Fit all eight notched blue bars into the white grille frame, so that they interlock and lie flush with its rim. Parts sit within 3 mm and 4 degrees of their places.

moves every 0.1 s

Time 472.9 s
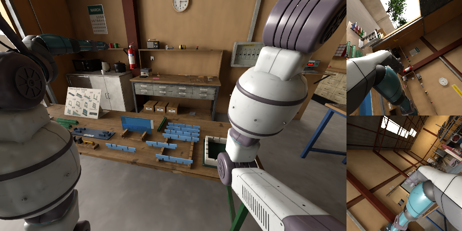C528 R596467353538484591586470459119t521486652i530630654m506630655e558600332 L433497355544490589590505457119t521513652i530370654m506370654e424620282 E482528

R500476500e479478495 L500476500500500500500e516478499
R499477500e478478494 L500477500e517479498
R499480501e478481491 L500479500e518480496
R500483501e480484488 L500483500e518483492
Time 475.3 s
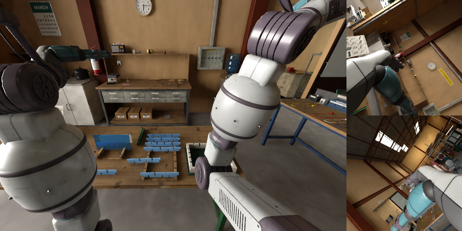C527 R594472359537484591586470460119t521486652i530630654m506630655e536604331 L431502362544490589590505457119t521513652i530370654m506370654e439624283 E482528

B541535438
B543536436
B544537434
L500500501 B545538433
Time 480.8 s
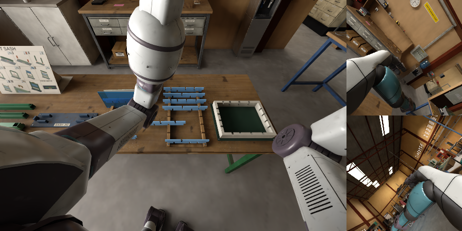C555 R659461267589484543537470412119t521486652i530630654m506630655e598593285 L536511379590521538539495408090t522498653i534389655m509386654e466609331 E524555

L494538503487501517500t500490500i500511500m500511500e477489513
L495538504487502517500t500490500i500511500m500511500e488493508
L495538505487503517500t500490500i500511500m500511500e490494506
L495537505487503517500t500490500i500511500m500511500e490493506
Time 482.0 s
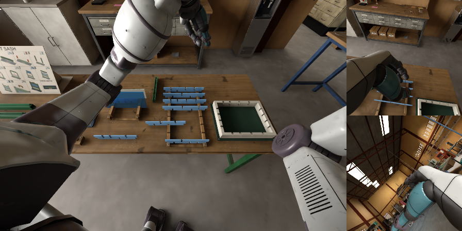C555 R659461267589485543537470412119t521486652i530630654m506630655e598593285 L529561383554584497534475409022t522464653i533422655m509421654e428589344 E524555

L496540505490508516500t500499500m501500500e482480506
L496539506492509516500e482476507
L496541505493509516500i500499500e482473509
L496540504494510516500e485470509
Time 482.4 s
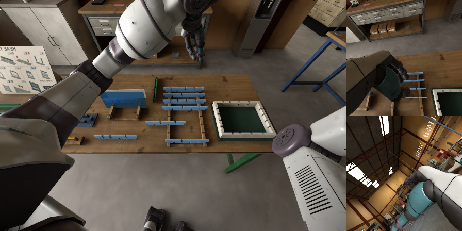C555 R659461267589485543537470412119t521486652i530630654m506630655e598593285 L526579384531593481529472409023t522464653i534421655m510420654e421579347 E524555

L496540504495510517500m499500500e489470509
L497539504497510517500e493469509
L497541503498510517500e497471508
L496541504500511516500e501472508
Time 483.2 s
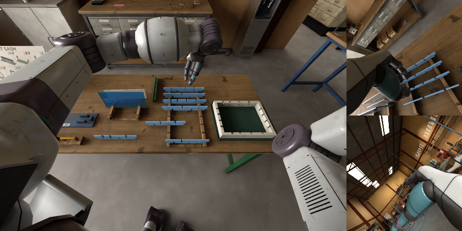C555 R659461267589485543537470412119t521486652i530630654m506630655e598593285 L521613387477595478513481403023t522464653i534421655m509420654e422557354 E524555

L497543501505509517500e520507502
L498542501506509517500e522509502
L497544500507508517500e523511501
L497542501508507516500e524512500
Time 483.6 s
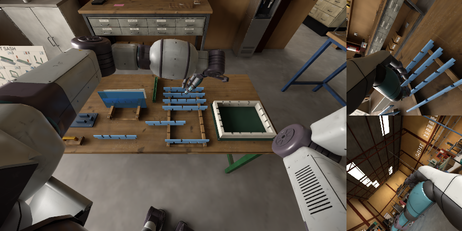C555 R659461268589485543537470412119t521486652i530630654m506630655e598593285 L519628387456589488506490401023t522464653i534421655m509420654e431561355 E524555

L497537501507506515500e524511499
L497531500506504513500e521511499
L498523500505503509500e516508499
L499512500503502505500
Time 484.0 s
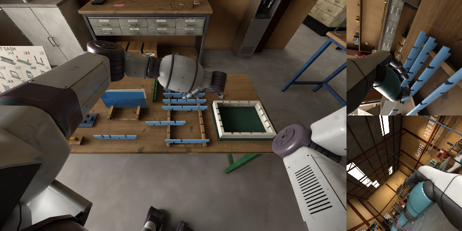C555 R659461267589485543537470412119t521486652i530630654m506630655e598593285 L517641388440580499501499400023t522464653i534421655m509420654e440565355 E524555

L499504500
hold
hold
hold
hold
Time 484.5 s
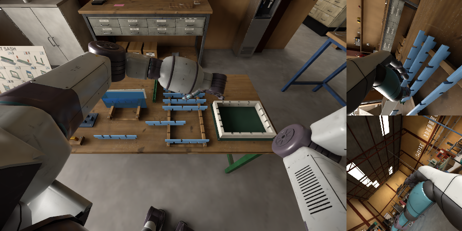C555 R659461268589485543537470412119t521486652i530630654m506630655e598593285 L517642388438579500500500400023t522464653i534421655m509420654e440565355 E524555

L501510500500500499500t500496500i500504500m500503500
L502519499500501499500t500495500i500506500m500505500
L502528499t499495500i500506500
L501527500t499495500i500506500m500505500
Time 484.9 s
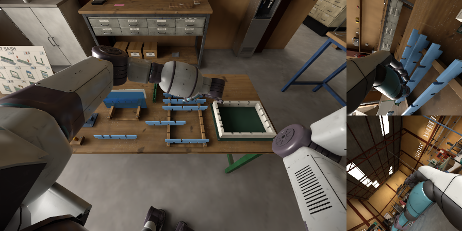C555 R659461267589485543537470412119t521486652i530630654m506630655e598593285 L518650388439579500499500400013t521459653i534427655m509425654e441569354 E524555

L500522500t500495500i500506500m500505500
L500512500t500495500i500506500m500505500
L500504501t500495500i500501500m500505500
Lt500497500m500505500
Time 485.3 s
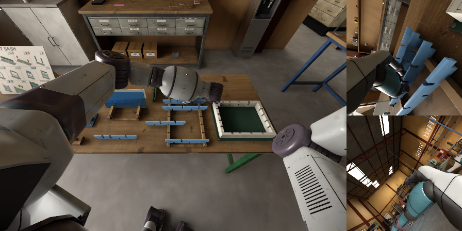C555 R659461268589485543537470412119t521486652i530630654m506630655e598593285 L518655388439579501499500400004t521455654i534431655m509431655e442573353 E524555

Lt500498499i500503499m501500500
Lt501492497i499507498m500502498
Lt501486495i498510497m500505497
Lt502483494i498510496m499508496
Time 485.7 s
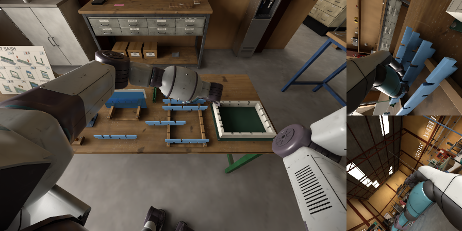C555 R659461268589485543537470412119t521486652i530630654m506630655e598593285 L518655388439579501499500400002t521453653i534432655m509431654e442573353 E524555

hold
L500498499
L500490499e499492503
L501479499e498487504
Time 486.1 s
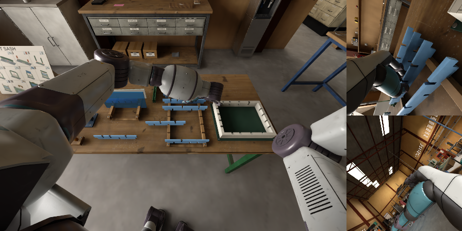C555 R659461267589485543537470412119t521486652i530630654m506630655e598593284 L518653388439579501499500400001t521453653i535432655m509431654e442571353 E524555

L505468498e499484505
L512464496e505484504
L528472491e523488503
L544480486e544481504
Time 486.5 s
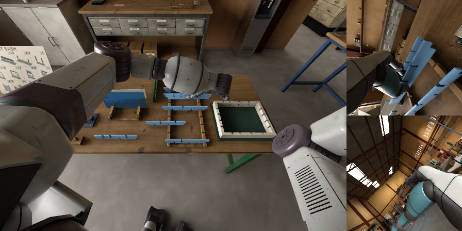C555 R659461267589484543537470412119t521486652i530630654m506630655e598593285 L523641387439580501499500400001t521453653i535432655m509431654e445566355 E524555

L554492481e559473503
L556495482e565466500
L556497482e566468494
L554498482e560482489
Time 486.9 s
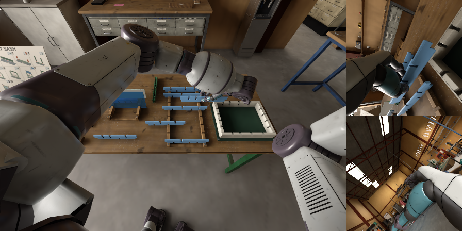C555 R659461268589485543537470412119t521486652i530630654m506630655e597593285 L548639378438579500499500400001t521453653i535432655m509431654e470554354 E524555

L554498481e554497485
L554500481500500499500e551506482
L555500481e550507479
L556499481
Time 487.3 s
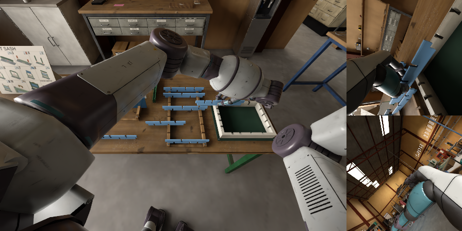C555 R659461267589485543537470412119t521486652i530630654m506630655e598593285 L570639370439579500500500400001t521453653i535432655m509431654e493554347 E524555

L556500480e547521471
L555500480e543532467
L552502482e542530464
L547504484
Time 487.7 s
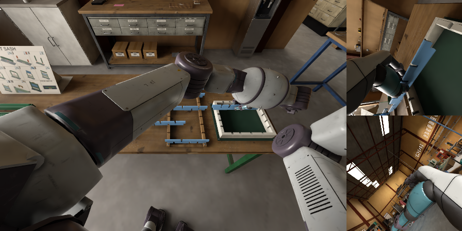C555 R659461267589485543537470412119t521486652i530630654m506630655e598593285 L592639362439579499500499400001t521453653i535432655m509431654e512564334 E524555

L537508487
L525510491501501499500
L512507496
hold
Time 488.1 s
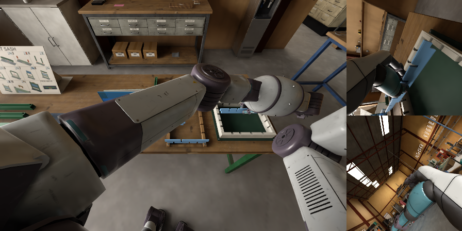C555 R659461267589485543537470412119t521486652i530630654m506630655e597593285 L601642359439579500500500400001t521453653i535432655m509431654e523567323 E524555

hold
hold
L500500500
L501501500502500500500
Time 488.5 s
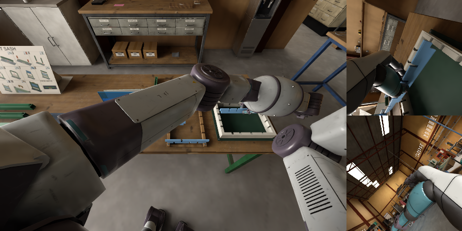C555 R659461267589485543537470412119t521486652i530630654m506630655e598593285 L601643359439579500499500400001t521453653i534432655m509431654e523567323 E524555

L500503500503500500500
L500504499503500500500e500509496
L500503500503500500500e500511496
L500504500
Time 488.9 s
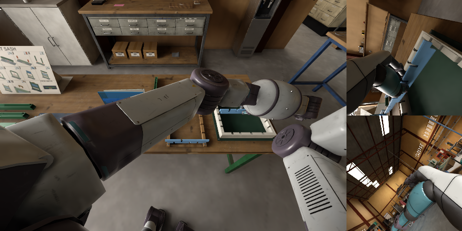C555 R659461268589485543537470412119t521486652i530630654m506630655e598593285 L602644359439579504499504400001t521453653i534432655m509431654e523570322 E524555

L500506500
L500506500501500500500
L500505500
L500505500t503484495
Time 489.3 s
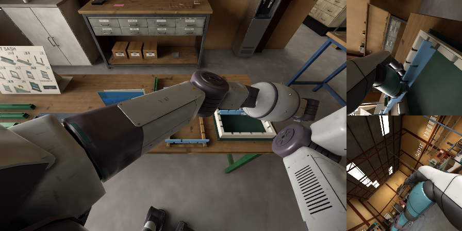C555 R659461268589485543537470412119t521486652i530630654m506630655e598593285 L601647359439579504499505400001t521453653i535432655m509431654e524572321 E524555

L500505500
L500506500
L500506500
L500506500
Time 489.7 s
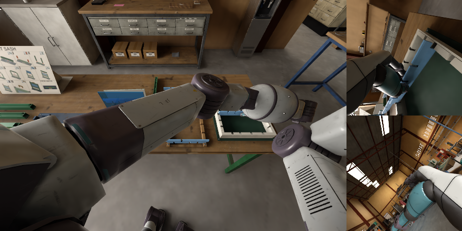C555 R659461268589485543537470412119t521486652i530630654m506630655e598593285 L601649359439579504499505400001t522453653i535432655m509431654e524573320 E524555

L500505500
L499505500
L500506500
L500506500
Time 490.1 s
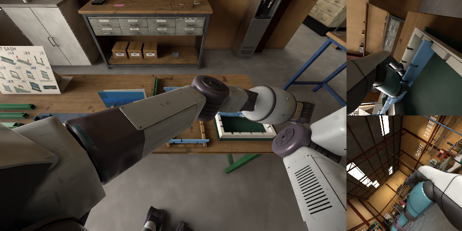C555 R659461268589485543537470412119t521486652i530630654m506630655e598593285 L601652359439579504499505400001t522453653i535432655m509431654e524575319 E524555

L500505500
L500505500
L500506500
L500506500
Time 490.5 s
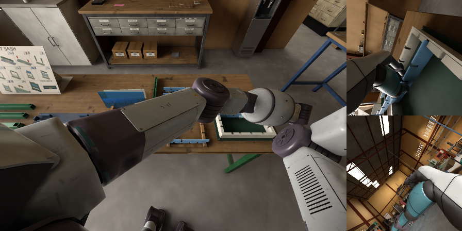C555 R659461268589485543537470412119t521486652i530630654m506630655e598593285 L601654359439579504499505400001t521453653i535432655m509431654e525576318 E524555

L500505500
L501505499
hold
L500501500
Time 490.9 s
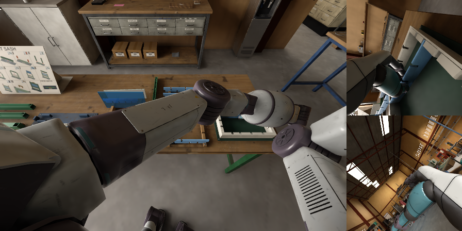C555 R659461268589485543537470412119t521486652i530630654m506630655e598593285 L601656359439579504499505400001t521453653i535432655m509431654e525577317 E524555

hold
hold
Lt503488496i498507498m499506497
L500499500t501496499i499502499m500502499
Lt500501500i500499500m500499500
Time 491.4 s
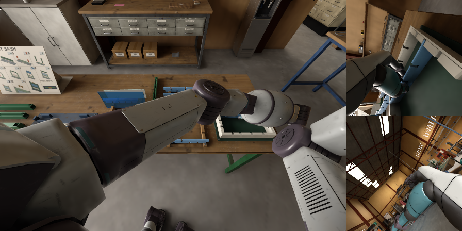C555 R659461268589485543537470412119t521486652i530630654m506630655e598593285 L601656359439579504499505400002t522454653i534432655m509431654e525577317 E524555

L500496500
L500488500t500501500i500499500m500499500
L499479499m500499500
L493471499497502499500t500502500i500497500m500497500
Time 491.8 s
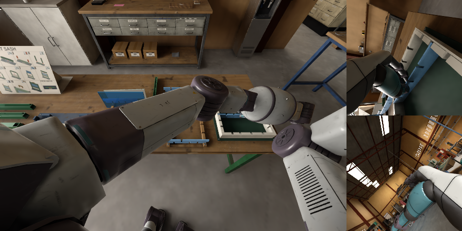C555 R659461268589485543537470412119t521486652i530630654m506630655e598593285 L601651359439579505499505400005t521455653i534430655m509429654e524575319 E524555

L485469498492503498500t500506500i500493500m500494500
L473476498487505497500t500508500i500491500m500492500
L465487497484507497500
L461495497483508496500i499497500
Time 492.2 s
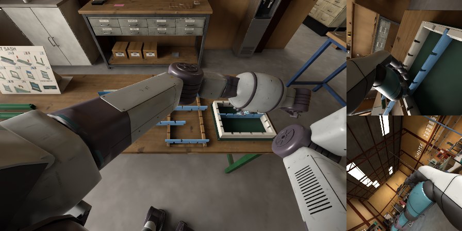C555 R659461268589484543537470412119t521486652i530630654m506630655e598593285 L590641357443582496490488401021t521463653i534421655m509421654e508572334 E524555

L462498496482509494500
L461499495483509493500
L461499494484510493500e438506524
L461500493487512492500e437505520
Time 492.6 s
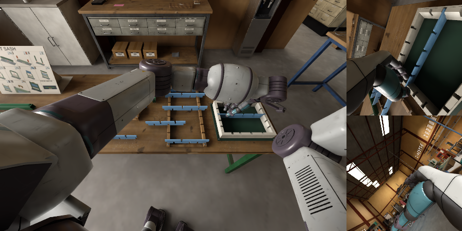C555 R659461267589485543537470412119t521486652i530630654m506630655e598593285 L575640355450586486473470409022t521463653i533421655m509421654e483575345 E524555

L461500494489514491500e436504516
L461500493493516492500
L461501492497517494500
L462501491501518496500
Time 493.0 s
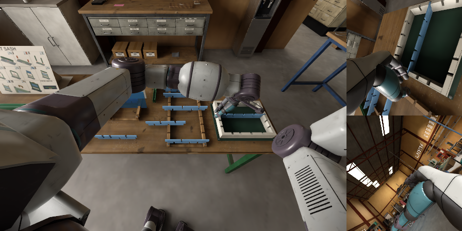C555 R659461268589484543537470412119t521486652i530630654m506630655e598593285 L560641352457590492450468420022t521463653i533421655m509421654e458576351 E524555

L462501491503518497500
L463501490505519499500
L463501491505519501500e458490503
L464500491506518502500e460487502
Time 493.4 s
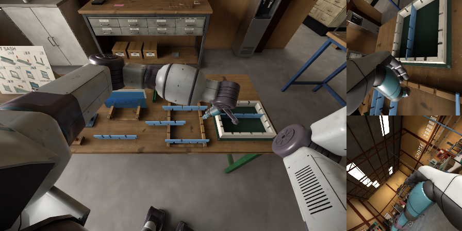C555 R659461267589484543537470412119t521486652i530630654m506630655e598593285 L545640349458590511429475434022t521463653i533421655m509421654e438574352 E524555

L464501491505518502500e460488500
L463501491505518503500e459489498
L463501492505518503500e459489496
L463500492504519503500e458488494
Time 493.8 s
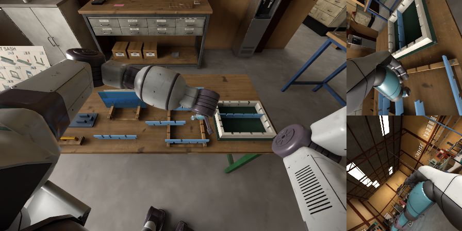C555 R659461268589484543537470412119t521486652i530630654m506630655e598593285 L530641347461587529415478453022t521463653i533421655m509421654e421570351 E524555

L463501491504519503500e457488493
L463501491503519503500e456487491
L463501492503518503500e455486488
L463500493503519503500
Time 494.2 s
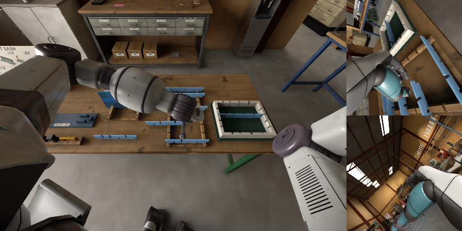C555 R659461267589484543537470412119t521486652i530630654m506630655e598593285 L517641344466584542407476473022t521463653i533421655m509421654e403564347 E524555

L463501492502519503500
L463501492502519503500
L463500492501519503500
L462500492500519502500
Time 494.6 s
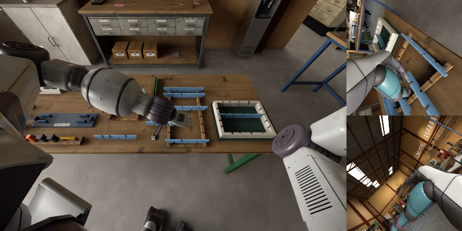C555 R659461268589484543537470412119t521486652i530630654m506630655e598593285 L500641341478581555404472502022t521463653i533421655m509421654e383558339 E524555

L462500493500519502500e452477471
L462501493500519502500
L463501493500519502500
L462500494499520502500
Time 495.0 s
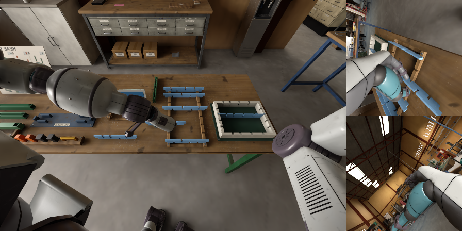C555 R659461267589484543537470412119t521486652i530630654m506630655e598593285 L485641338492580560409470528022t521463653i533421655m509421654e363549326 E524555

L462500494498520502500
L462500494497519501500
L463501494497519501500
L463500495497519501500
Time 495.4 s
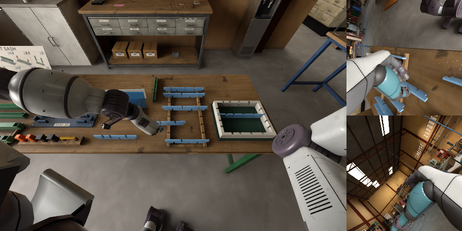C555 R659461267589484543537470412119t521486652i530630654m506630655e598593285 L471641335508581558421469553022t521463653i533421655m509421654e347542308 E524555

L464500495496519500500
L465500495495518500500
L466501495495517500500
L465501496495518500500
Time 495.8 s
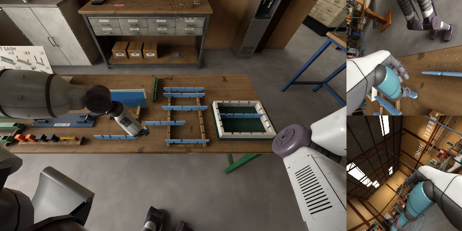C555 R659461267589484543537470412119t521486652i530630654m506630655e598593285 L457641333522583551437473573022t521463653i533421655m509421654e337539292 E524555

L464500496494519500500
L463500496494519499500
L463500495494519499500e493500480
L463500495493519499500e495501485
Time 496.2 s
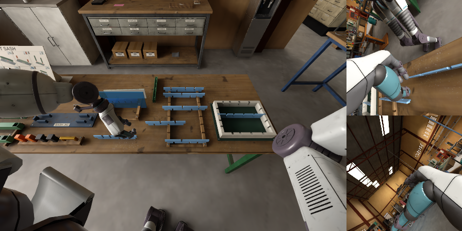C555 R659461267589484543537470412119t521486652i530630654m506630655e598593285 L444641331534586539456478587022t521463653i533421655m509421654e332538281 E524555

L463500496492519499500e497501492
L463499497491518499500e499500497
L463501497491518499500e500500501
L465503497491518499500e502500505
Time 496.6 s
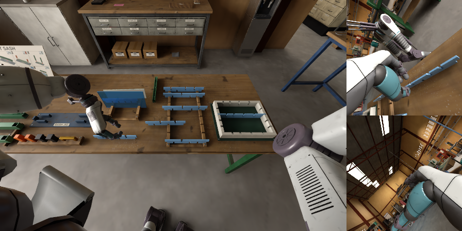C555 R659460267589485543537470412119t521486652i530630654m506630655e598592285 L429640328544588519479489597022t521463653i533421655m509421654e331537277 E524555

L467506497492517499500e504500509
L473511497493514500500e505501512
L481516498495510500500e506501514
L490513499e504501511
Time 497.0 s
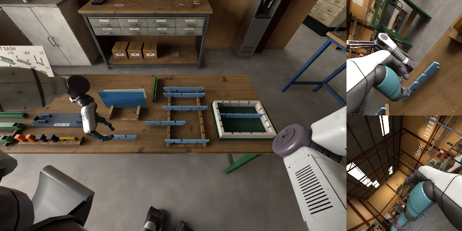C555 R659461267589485543537470412119t521486652i530630654m506630655e598593285 L418646326549587502500498600022t521463653i533421655m509421654e332538281 E524555

L496506500498502501500e503501506
hold
hold
L500507500t500498500i500502500m500501500
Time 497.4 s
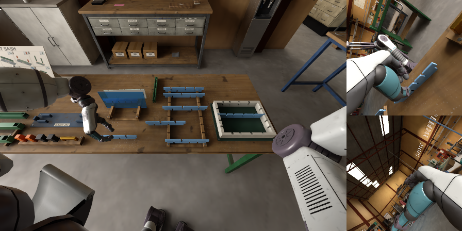C555 R659461267589485543537470412119t521486652i530630654m506630655e598593285 L417647326548588500501499600022t521463653i533421655m509421654e333539282 E524555

L501515500t500495500i500505500m500504500
L501521501t500494500i500506500m500505500
L500521501t500495500i500506500m500505500
L499516500t500495500i500506500m500505500
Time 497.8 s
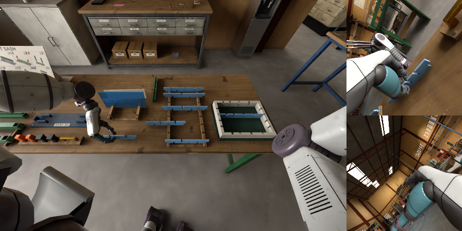C555 R659461268589485543537470412119t521486652i530630654m506630655e598593285 L417655326548588500501500600010t522457653i534428655m509426655e335539287 E524555

L500509499t500495500i500506500m500505500
L500503499t500495500i500507500m500505500
Lt500500499i500502500m500505500
Lt500498499i500503499m500501500
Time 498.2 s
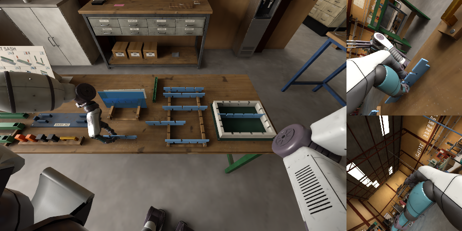C555 R659461267589485543537470412119t521486652i530630654m506630655e598593285 L417656326548588500501499600003t521455654i534432656m509431655e336540288 E524555

Lt501491497i499505498m500502498
Lt502484495i498507497m499504497
Lt502481494i498509496m499507496
hold
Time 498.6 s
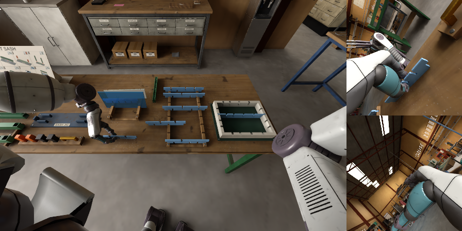C555 R659461267589485543537470412119t521486652i530630654m506630655e598593285 L417656326548588500501499600001t521453653i534433655m509431654e336540288 E524555

L500498500
L500490500t502484495
L500480500
L500472500
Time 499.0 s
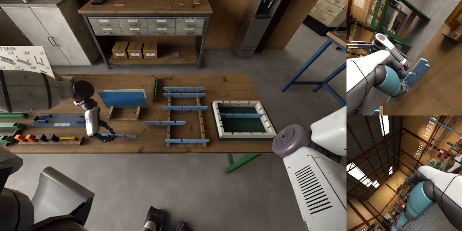C555 R659461267589485543537470412119t521486652i530630654m506630655e598593285 L417651326548588500501499600001t521453653i534433655m509431654e335539286 E524555

L504469501500499500500
L519469502500495500500
L535473505500491500500
L548482507500488500500
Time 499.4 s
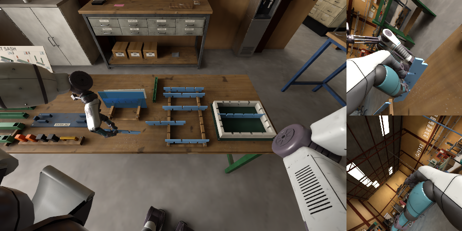C555 R659461267589484543537470412119t521486652i530630654m506630655e598593285 L424640327547588504494499600001t521453653i534433655m509431654e333538283 E524555

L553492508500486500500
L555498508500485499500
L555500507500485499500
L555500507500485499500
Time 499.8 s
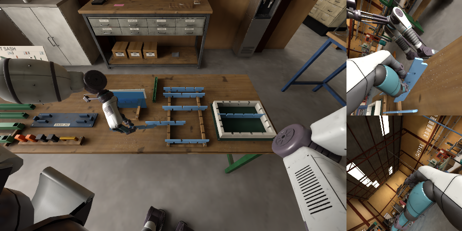C555 R659461268589485543537470412119t521486652i530630654m506630655e598593285 L446638330545588513474499597000t521453653i534433655m509431654e338539293 E524555

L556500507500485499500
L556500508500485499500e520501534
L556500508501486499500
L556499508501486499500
